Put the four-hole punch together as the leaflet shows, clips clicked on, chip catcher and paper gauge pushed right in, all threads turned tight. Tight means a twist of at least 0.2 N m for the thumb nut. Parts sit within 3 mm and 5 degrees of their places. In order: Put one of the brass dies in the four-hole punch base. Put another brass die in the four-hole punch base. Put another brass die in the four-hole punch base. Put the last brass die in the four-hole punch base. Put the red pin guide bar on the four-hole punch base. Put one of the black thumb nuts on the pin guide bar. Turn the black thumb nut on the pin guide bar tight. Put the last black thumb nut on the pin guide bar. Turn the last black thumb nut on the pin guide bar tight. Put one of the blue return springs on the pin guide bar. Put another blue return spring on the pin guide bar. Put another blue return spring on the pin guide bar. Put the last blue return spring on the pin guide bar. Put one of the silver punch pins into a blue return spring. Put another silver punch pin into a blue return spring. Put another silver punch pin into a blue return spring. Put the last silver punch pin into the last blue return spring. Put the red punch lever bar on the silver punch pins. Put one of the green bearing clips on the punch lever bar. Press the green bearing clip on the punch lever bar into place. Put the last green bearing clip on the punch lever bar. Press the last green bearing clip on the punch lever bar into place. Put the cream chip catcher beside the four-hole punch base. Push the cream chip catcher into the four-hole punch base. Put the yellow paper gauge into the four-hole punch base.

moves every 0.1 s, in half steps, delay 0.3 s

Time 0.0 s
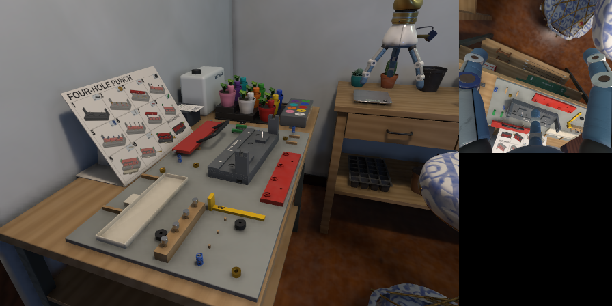C527 R615546464500600501455500411142t500418647i571541647m429541647e653456397

hold
B502500500
B507502502
B514503503
B522505505
B529507506
B534508508
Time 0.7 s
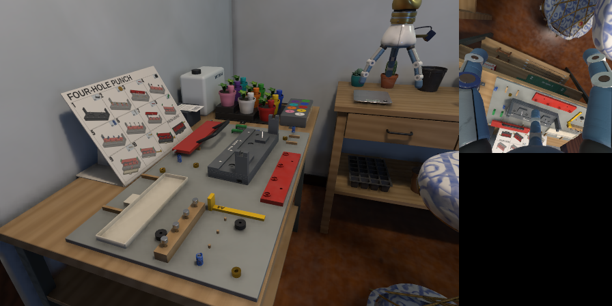C527 R614546465499600501456500410142t500418647i571541647m429541647e652456397

B539509509
B543510510
B547511510
B547511510
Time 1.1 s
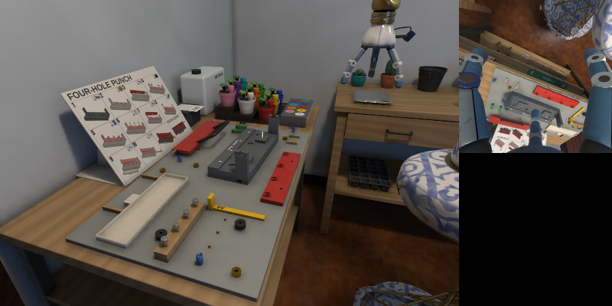C527 R599546466500600501457500410142t500418647i571541647m429541647e641456400

B547511511
B547511511
B546511510
B542510509
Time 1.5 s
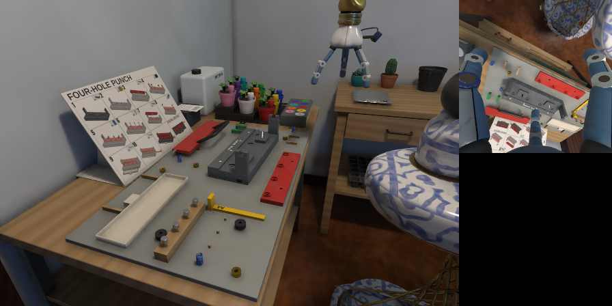C527 R578546469500600501460500408142t500418647i571541647m429541647e621456403

B537508508
B532507507
B526506506
B519505505
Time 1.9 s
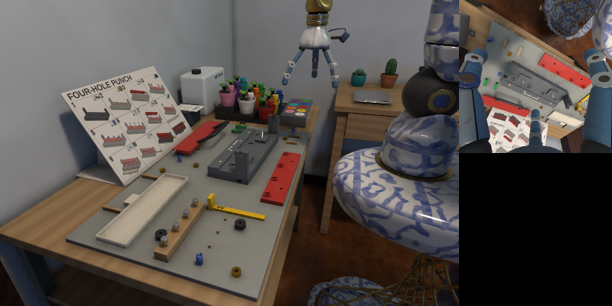C527 R554546471500600501463500407142t500418647i571541647m429541647e598456407

B512503503
hold
hold
hold
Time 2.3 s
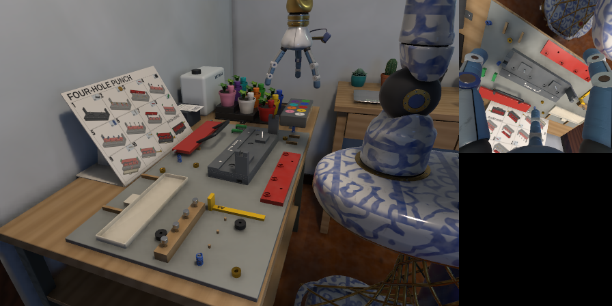C527 R545546471500600501464500407142t500418647i571541647m429541647e590456408

hold
hold
R476514493t500505500i495497500m505497500
R451530486t500511500i491495500m509495500
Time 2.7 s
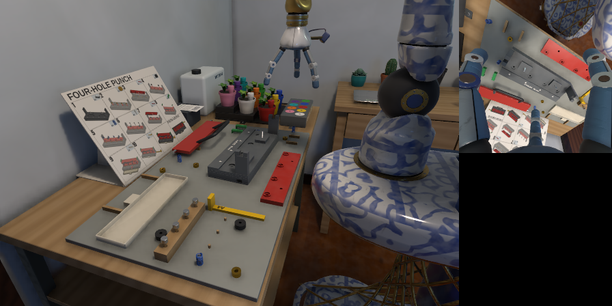C527 R544546471500600501464500407142t500418647i571541647m429541647e589456408

R425544478t500512500i490494500m510494500
R414548474t500510499i491495499m509495499
R407550473t500507500i491495500m509495500
R406550472t500505500i490495500m510495500
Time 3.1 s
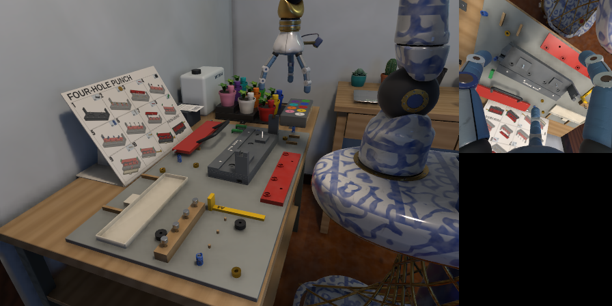C527 R537551469500600500464500407132t500426647i564537647m436537647e585457409

R402548470t500505500i490494500m510494500
R402548470t500506500i490494500m510494500
R404546471t500507500i490494500m510494500
R401548472t500508500i490494500m510494500
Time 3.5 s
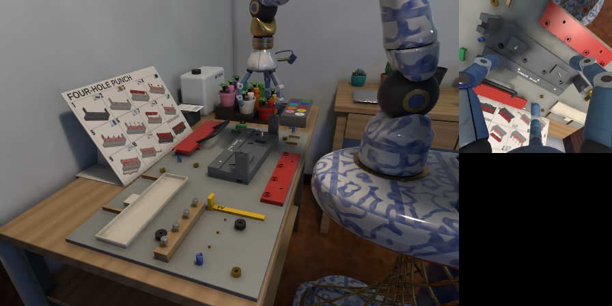C527 R518561464500600500464500407108t500435647i553531647m447531647e569460411

R403548473t500509500i490494500m510494500
R404548471t500509500i490494500m510494500
R406550472t500509500i489494500m511494500e423552493
R406554472500502500500t500509500i489494500m511494500
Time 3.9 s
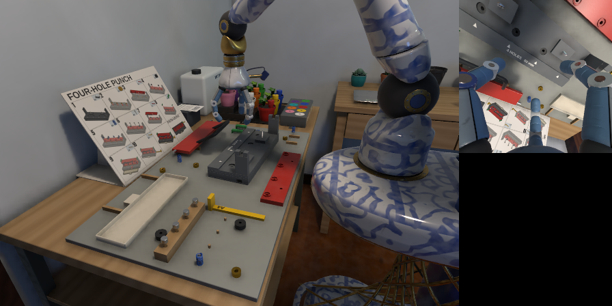C527 R497571458500600500464500407084t500444647i541524647m459524647e552466412

R409558474t500512500i489494500m511494500
R417562476t500512500i489494500m511494500
R442560485t500512500i493496500m507496500
R468554491t500513500i495497500m505497500
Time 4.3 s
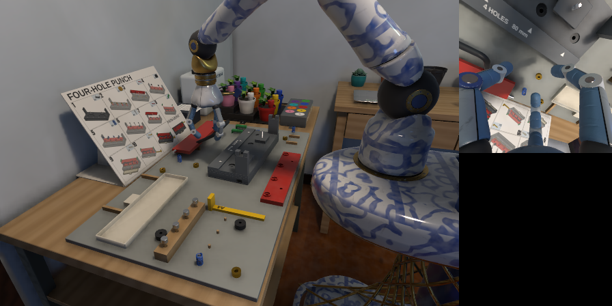C527 R478582452501600500464501407058t500456647i528517647m472517647e536477411

R488534498t500512500i496498500m504498500
Rt500504498i493496497m507496497
Rt500517492i476486486m524486486
Rt500504500i500499500m500499500
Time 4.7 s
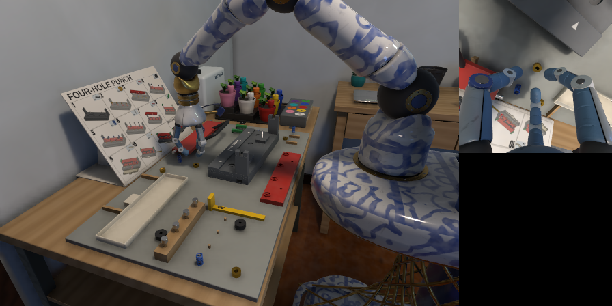C527 R467594449501600500464500407034t500471647i520512647m480512647e525488412

Rt500511497i490494495m510494495
Rt500493504i511507506m489507506
R501510498t500496503
R505528496t500495503
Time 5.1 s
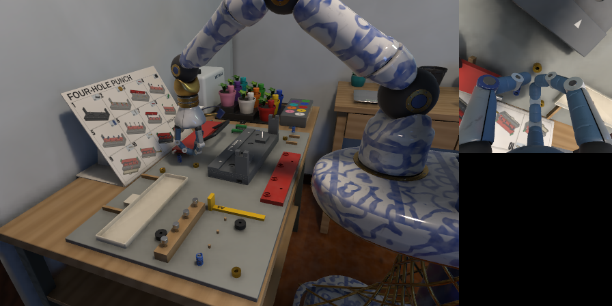C527 R467595449500600500464500407009t500483644i509505642m491505642e525489412

R505538496
R503532499
R502524501
R500518500
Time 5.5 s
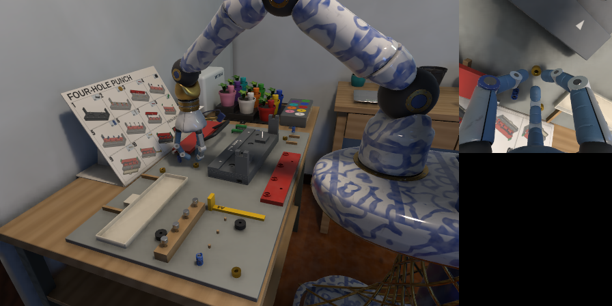C527 R467599449500600500464500407024t500479647i517510646m483510646e524490412

R500512500
R500506500
hold
hold
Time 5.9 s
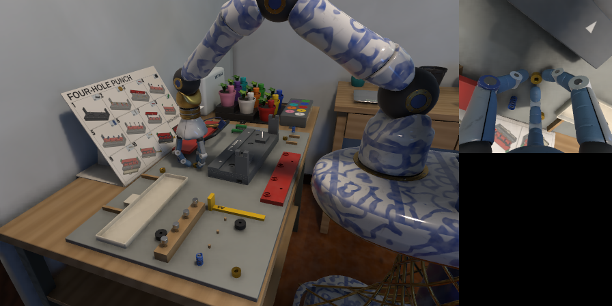C527 R467604449500600500464500407025t500479647i517510647m482510647e522492413

Rt500503500i497499500m503499500
Rt500505500i495497500m505497500
Rt500505500
Rt500505500i495497500m505497500
Rt500505500i495497500m505497500
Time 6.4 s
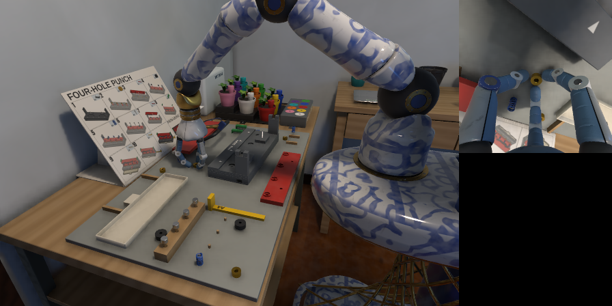C527 R467604449500600500464500407022t500481647i516510647m483510647e522493413

Rt500503499i496498498m504498498
Rt500506496i491495494m509495494
Rt500510494i486492491m514492491
R500496500t500511494i486492491
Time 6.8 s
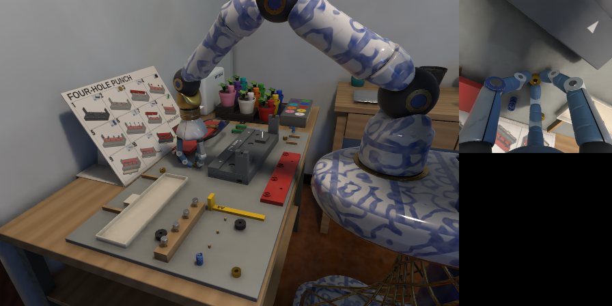C527 R467604449500600500464500407014t500485648i513508648m487508648e522493413

R503476499
R510454503500498500500t500510495i487492492
R533442519500492500500e533458498
R558442535500488500500e544448507
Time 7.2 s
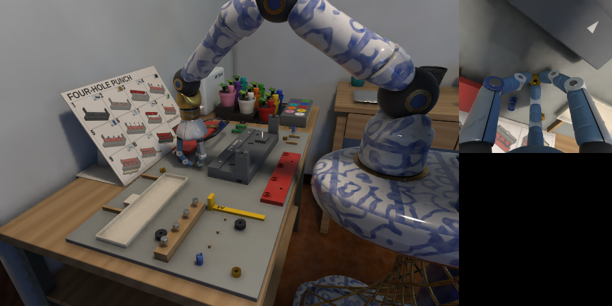C527 R467603449500600500464500407012t500485646i512507646m488507646e522493413

R580454545500486500500e550448517
R592470549498484499500e552454525
R594484553498482499500e549462528
R594492553500482500500
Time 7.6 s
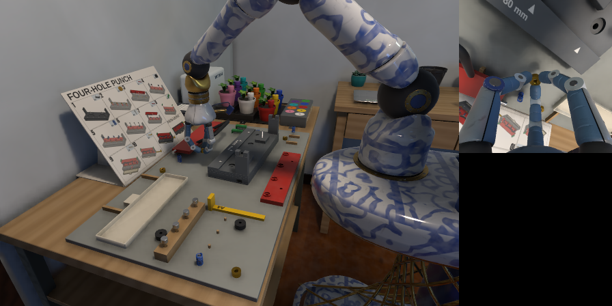C527 R476592454500600500469500405012t500485646i512507646m488507646e529485413

R596498554501482498500
R592500549499482497500
R577502543499484497500
R559502533500488500500
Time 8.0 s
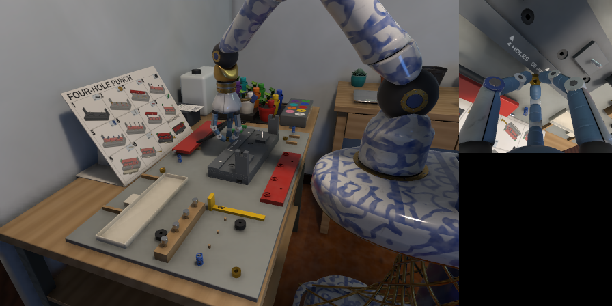C527 R496589464499600500482500402012t500485646i512507646m488507646e540476419

R533500519
hold
hold
hold
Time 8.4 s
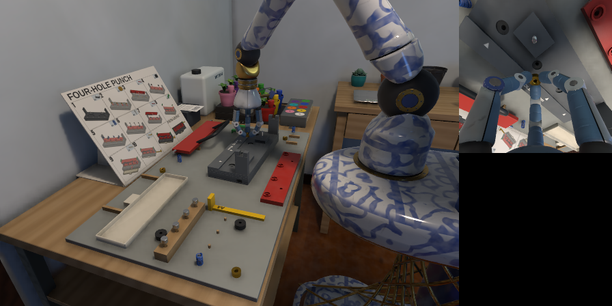C527 R511589473499600500492500400012t500485646i512507646m488507646e547472424

R505516496
R507530495
R505530496
R501520498
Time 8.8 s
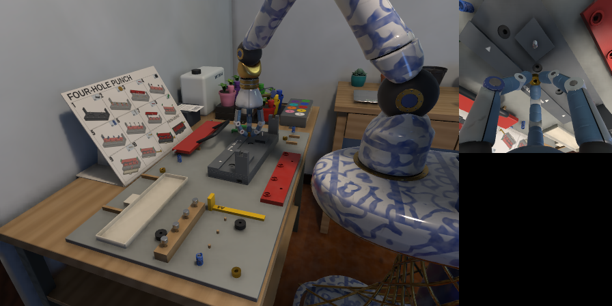C527 R511589473500600500492500400012t500485646i512507646m488507646e548472425

R503514499
R502510501
R500508500
R500506500
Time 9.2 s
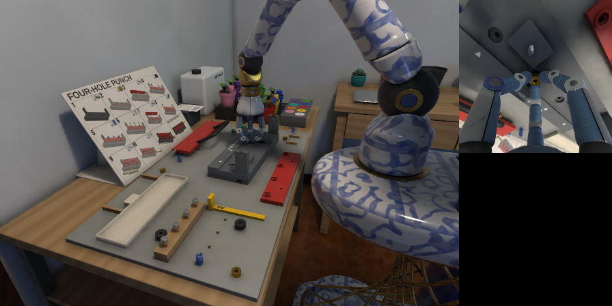C527 R512595472500600500492500400012t500485646i512507646m488507646e546474426

Ri488491493
hold
hold
Rt500505498i494495497m507497497
Rt500501500i499500500m501500500
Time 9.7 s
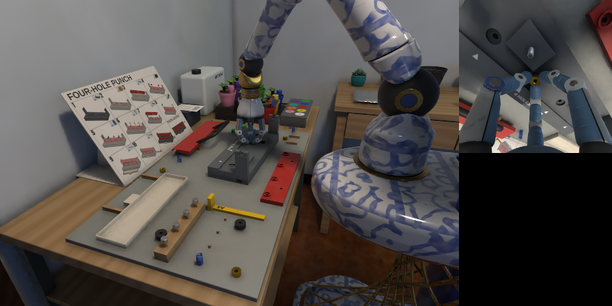C527 R512597472500600500492500400012t500486646i512507646m488507646e545474427

Rt500499500i501501500m499500500
Rt500498500i501501500m498501500
Rt500498500i502501500m498501500
Rt500497500i502502500m497501500
Rt500496500i503502500m497502500
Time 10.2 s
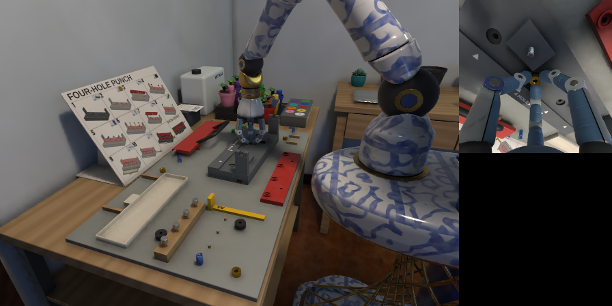C527 R512596472500600500492500400014t500485646i513508647m487507647e545474427

Rt500495500i504502500m496502500
Ri504502500
hold
Rm498501501
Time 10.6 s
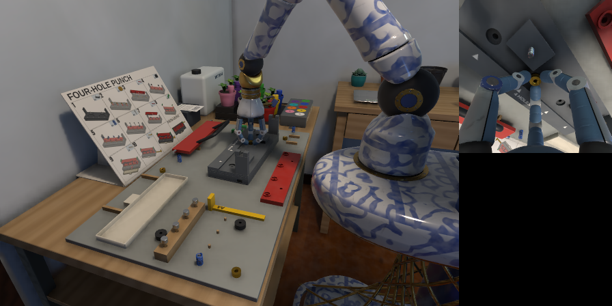C527 R512597472500600500492500400019t500482646i515509646m485508646e545474427

Ri499500500m501500500
R503486502500504500500t500504499i494496498m506497498
R508460507500512500500t500508497i489493495m511494495
R523438516500530500500t500509496i488493494m511493494
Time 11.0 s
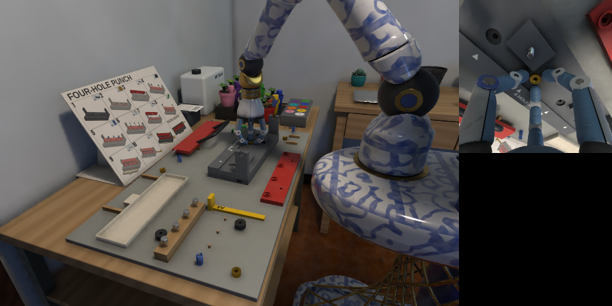C527 R512597472500600500492500400024t500480645i518510646m484509646e545474427

R543430529500552500500t500496502i505503503m494503503e532474477
R554432538501568498500m490506505
R557440541499574497500
R557452541498574499500
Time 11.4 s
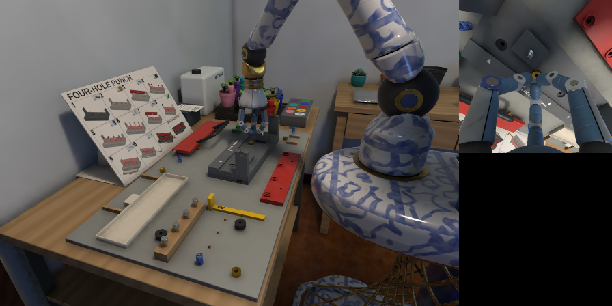C527 R516588474499600500477500403003t500487643i508504641m493504641e549471425

R559460542500574500500
R560472541501574498500
R558484540499574497500
R557506541499574497500
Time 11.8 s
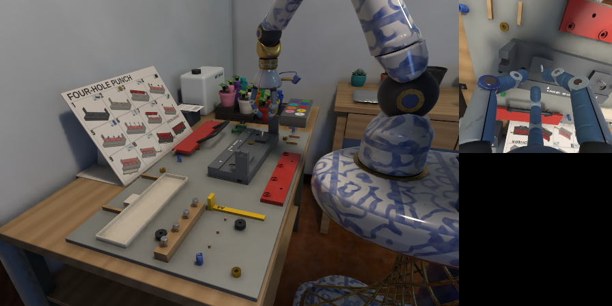C527 R528576483499600500430499428024t500479646i517510647m483510647e555467422

R557532541501572498500
R548562534500560500500e465530538
R533586523500542500500
R520592514501524498500
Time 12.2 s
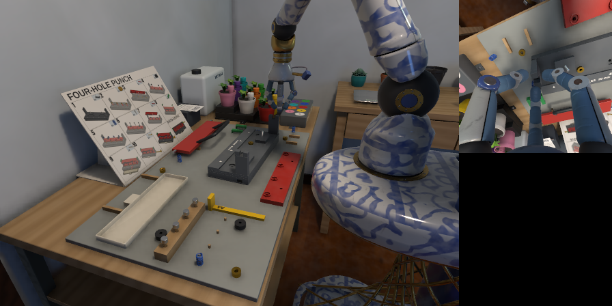C527 R541574491500600500403500474025t500479647i517510647m483510647e557467424

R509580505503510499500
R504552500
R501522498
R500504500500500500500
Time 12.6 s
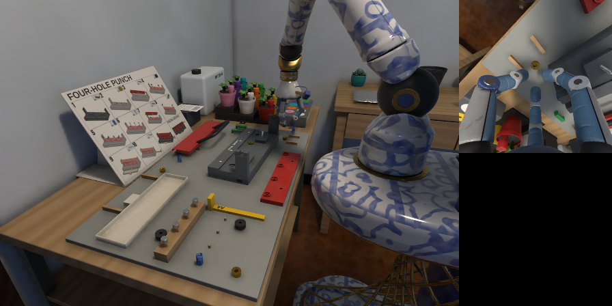C527 R547592496501600499400501502025t500479647i517510647m483510647e549475434

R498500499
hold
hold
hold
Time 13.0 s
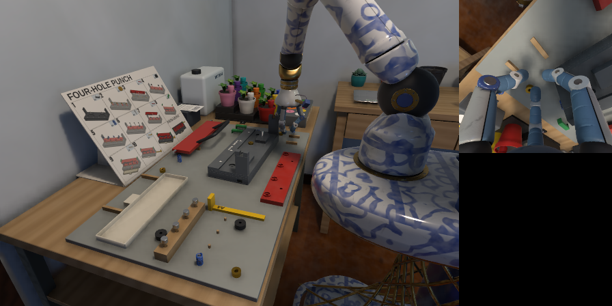C527 R547597496500600500400500502025t500479647i517510647m483510647e548477437

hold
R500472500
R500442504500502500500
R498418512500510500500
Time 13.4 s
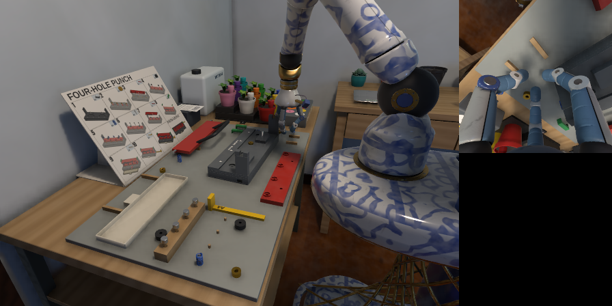C527 R547597496500600500400500502025t500479647i517510647m483510647e548477437

R493416524500518500500e509482475
R491448536500528500500e490504497
R491494545500534500500
R490542547500534500500
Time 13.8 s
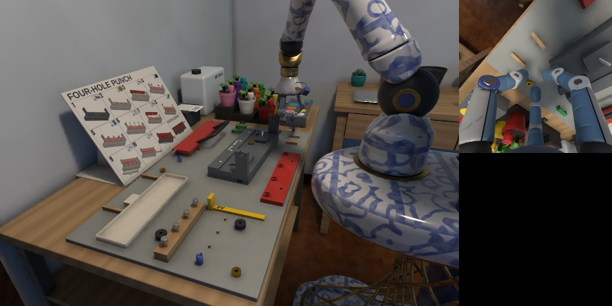C527 R547584497500600500400500507025t500479647i517510647m483510647e550473433

R491574541500528500500
R494578527500520500500
R497564517502512501500
R499536506
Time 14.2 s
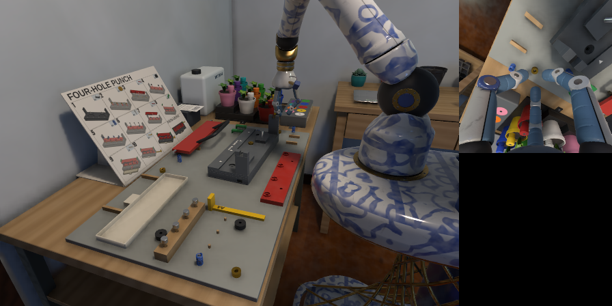C527 R545585506500600500404500529025t500479646i517510647m483510647e547477436

hold
R500500500500500500500
hold
hold
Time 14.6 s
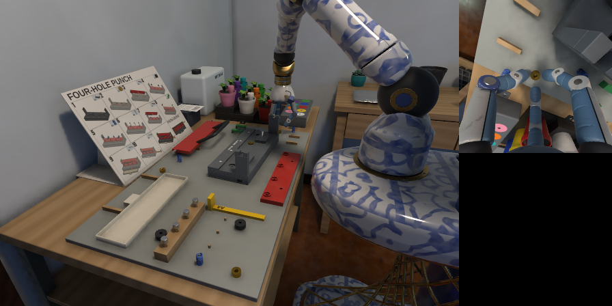C527 R544596509500600500407500536025t500479646i517510647m483510647e543485443

R499500511
R497500521
R497500517
R501500507
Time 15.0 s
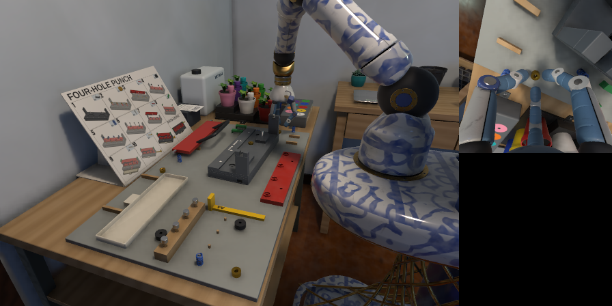C527 R544596510500600500407500536025t500479646i517510647m483510647e543486444

hold
R500500500
R500502500
R501512498
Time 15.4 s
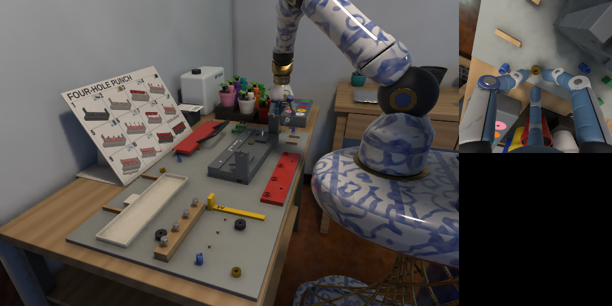C527 R544596512500600500407500536025t500479646i517510647m483510647e542487446

R502524501
R500530500e489518507
R500526500
R501522498
R500514500
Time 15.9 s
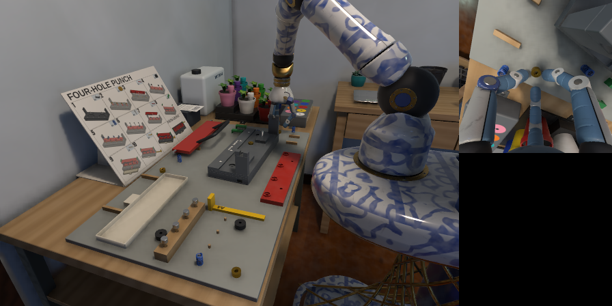C527 R544599512500600500407500536025t500479646i517510647m483510647e542488447

R500508500
hold
R500500500
hold
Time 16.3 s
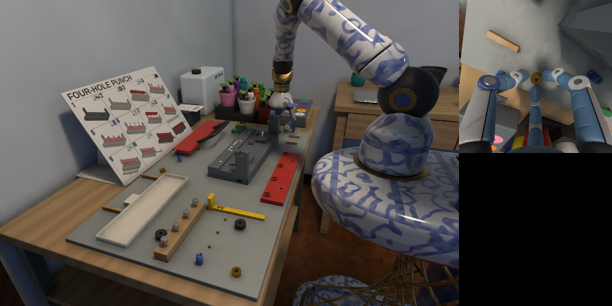C527 R544604512500600500407500536025t500479646i517510647m483510647e541491448

Rt500503500i497498500m502498500
Rt500505500i495497500m504497500
Rm504497500
Rt500505500i495497500m505498500
Rt500505500i495497500m505498500
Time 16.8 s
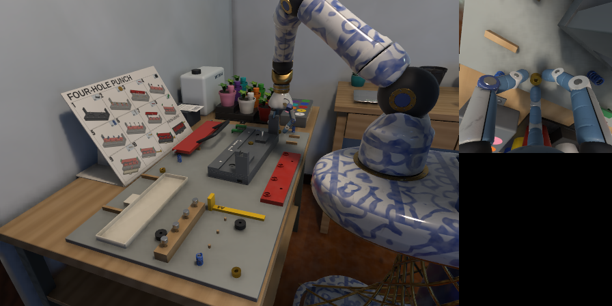C527 R544604512500600500407500536022t500481647i516509647m483510647e541491448

Rt500502499i497498498m503499498
Rt500505497i492495495m508495495
Rt500509495i487492491m513492492
R500496500t500510494i485492491m514492492
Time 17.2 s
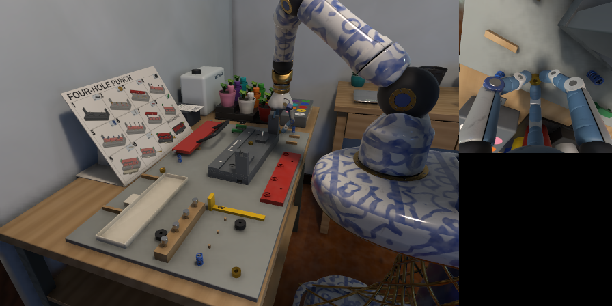C527 R544604512500600500407500536015t500485647i513508648m486508648e541491448

R500478500t500510495i486493492
R498456499
R494432494500502500500
R486416488500504500500
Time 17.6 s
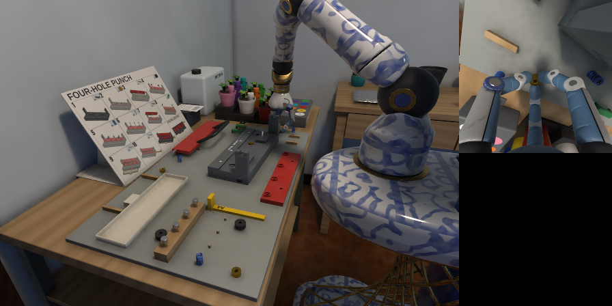C527 R544604512500600500407500536012t500486646i512506646m487507646e541491448

R476410477500508500500
R466414467500510500500e501462441
R452426455498514499500
R442444444498516499500
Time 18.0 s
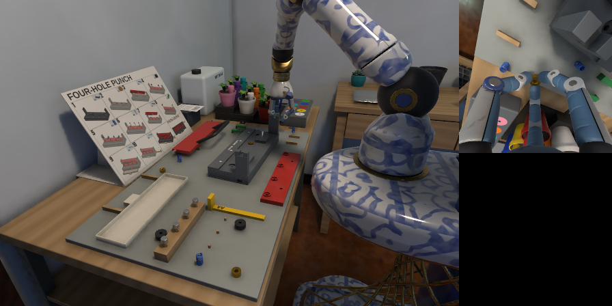C527 R543591511500600500407500537012t500486646i512506646m487507646e543484442

R436478439498518499500
R434510438500520500500
R445548451500516500500
R462572465500512500500
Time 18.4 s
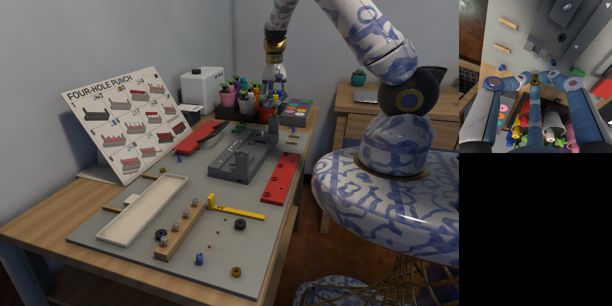C527 R531574501500600500412500548012t500486646i512506646m487507646e542476427

R481572480
R492558491e474526509
R499532497
hold
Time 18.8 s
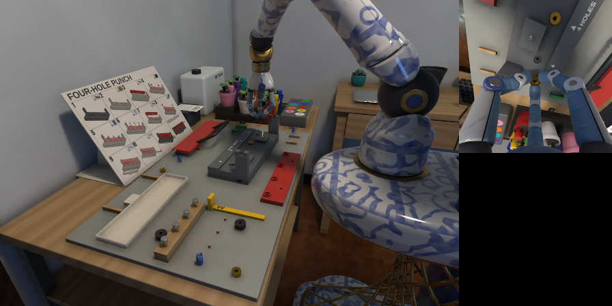C527 R521585491500600500418500557012t500486646i512506646m487507646e536480424

R500500500
hold
R500500500
R502508501
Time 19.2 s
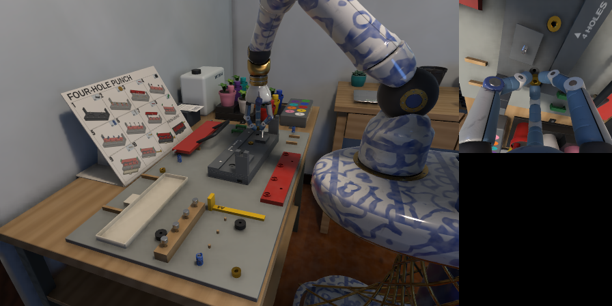C527 R521591491500600500418500557012t500486646i512506646m487507646e534482425

R504516500
R503520499
R502518501i486494493m515494492
R499512502
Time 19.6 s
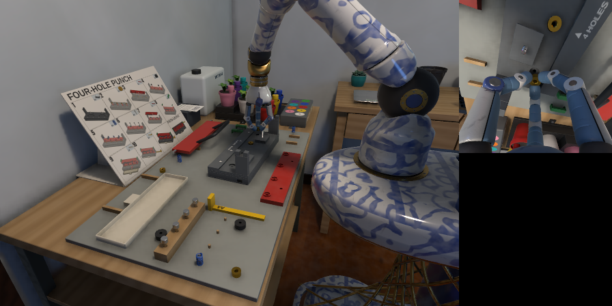C527 R521592491500600500418500557012t500486646i512506646m487507646e534483425

R500510500
R501508498
R500506500
hold
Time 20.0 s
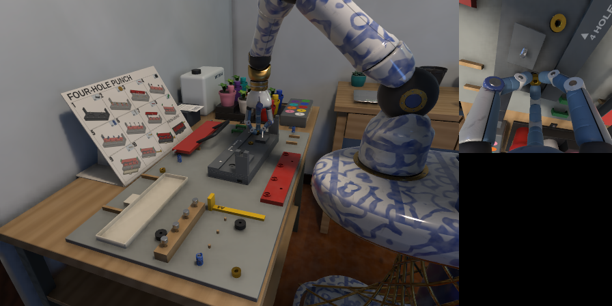C527 R521596491500600500418500557012t500486646i512507647m487507646e533484426

hold
hold
Rt500504498i493497496m507496496
Rt500499500i499500500m501500500
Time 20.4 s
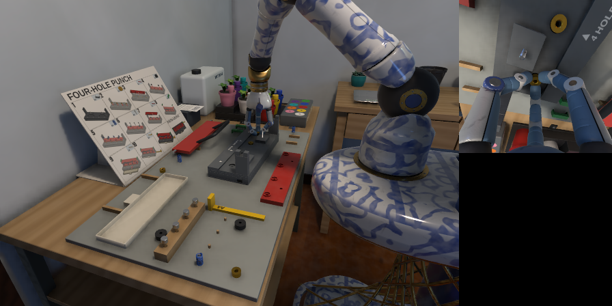C527 R521597491500600500418500557012t500486646i512507646m487507646e533485427

Ri501500500m499500500
Rt500499500i502501500m499501500
Rt500499500m498502500
Rt500498499i503502500m497502500
Rt500497499i503502500m496503500
